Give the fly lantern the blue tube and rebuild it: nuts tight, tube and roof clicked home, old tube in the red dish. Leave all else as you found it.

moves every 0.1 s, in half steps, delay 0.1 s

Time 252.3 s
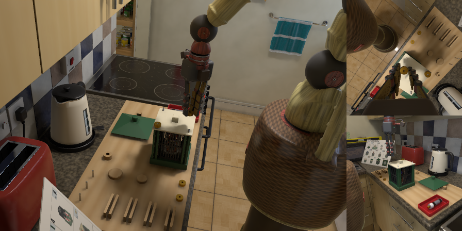C534 R533648486500600498419499442022e604501483

R522500577503438500500
R516498554503458500500
R509498529503478500500
hold
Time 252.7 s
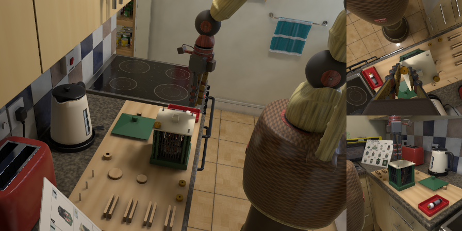C534 R538649502500600499452499412022e606500488

hold
hold
hold
hold
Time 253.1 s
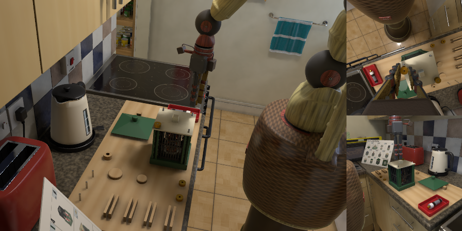C534 R538649503500600500456500410022e606500488

hold
hold
hold
R504514502
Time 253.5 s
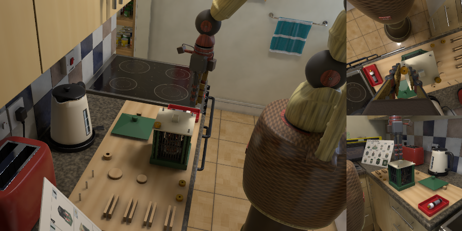C534 R538649503500600500455500411022e606500488

R504530502
R504536502
R501530502
R504526502
